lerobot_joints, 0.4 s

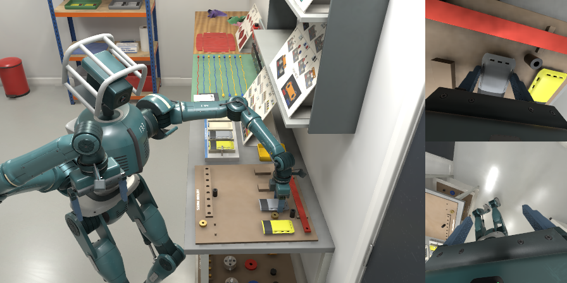R joints 150 58 -111 100 -53 115 -118, 349 -305 402, 0 0 -100, -30 -95 0, 110. L joints 95 46 -114 71 -79 72 61, 550 350 29, 0 0 -100, 62 -78 0, 65. Torso joints 393. Base. Camera 998 -727 1094, -48 67 -56, 81 59 1
{"right_j1.pos": 150.5, "right_j2.pos": 57.6, "right_j3.pos": -111.2, "right_j4.pos": 99.6, "right_j5.pos": -53.2, "right_j6.pos": 114.8, "right_j7.pos": -118.4, "right_grip.pos": 100, "left_j1.pos": 94.6, "left_j2.pos": 46.2, "left_j3.pos": -114.1, "left_j4.pos": 70.6, "left_j5.pos": -79.4, "left_j6.pos": 71.5, "left_j7.pos": 60.5, "left_grip.pos": 59, "t1.pos": 393.2, "forward.pos": 0.0, "left.pos": 0.0, "turn_left.pos": 0.0}

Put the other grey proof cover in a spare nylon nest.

{"right_j1.pos": 150.5, "right_j2.pos": 57.6, "right_j3.pos": -111.2, "right_j4.pos": 99.7, "right_j5.pos": -53.1, "right_j6.pos": 114.8, "right_j7.pos": -118.4, "right_grip.pos": 100, "left_j1.pos": 100.2, "left_j2.pos": 54.4, "left_j3.pos": -114.1, "left_j4.pos": 80.3, "left_j5.pos": -81.0, "left_j6.pos": 75.5, "left_j7.pos": 62.0, "left_grip.pos": 50, "t1.pos": 393.2, "forward.pos": -0.3, "left.pos": -0.1, "turn_left.pos": 0.0}
